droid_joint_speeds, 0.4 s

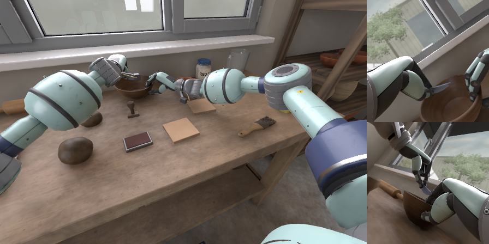R joints 94 36 -119 65 -121 -32 -134, 764 -144 54, 51 63 -59, 45 38 81, 5, tips 16 35 124, 22 55 126, 4 54 125, -12 57 122. L joints 79 5 -66 63 12 -48 57, 798 -64 121, 62 -15 -77, -75 18 -64, 0, tips 15 -38 124, 17 -51 126, 6 -44 67, -10 -42 59. Torso joints 244. Camera 126 -34 362, 72 -32 -62, -40 -92 1

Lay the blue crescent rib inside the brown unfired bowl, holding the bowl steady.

[0.00, 0.00, 0.00, 0.00, 0.00, 0.00, 0.00, 1.00, 0.000, 0.000, 0.000, 0.000, 0.000, 0.000, 0.000, 0.000, 0.000, 0.000, 0.000, 0.000, 0.04, -0.19, -0.15, -0.47, 0.22, 0.19, -0.08, 1.00, 0.000, 0.000, 0.000, 0.000, 0.000, 0.000, 0.000, 0.000, 0.000, 0.000, 0.000, 0.000, 0.002]
